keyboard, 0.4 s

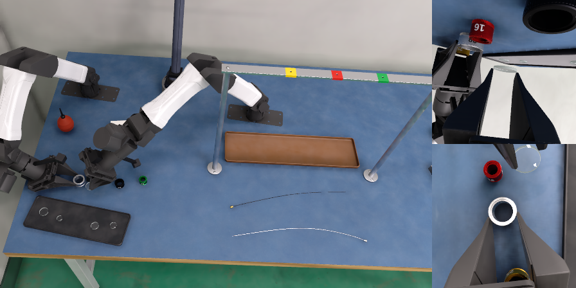R -356 1084 607, 60 80 2, 3 0 -100, 32. L -291 1053 577, -74 57 -35, 43 1 -90, 27. Camera 1103, 6 82 57, 100 -7 0

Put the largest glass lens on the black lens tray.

R> x1 L> d10 r4 s18 i1 q14 l1 x1
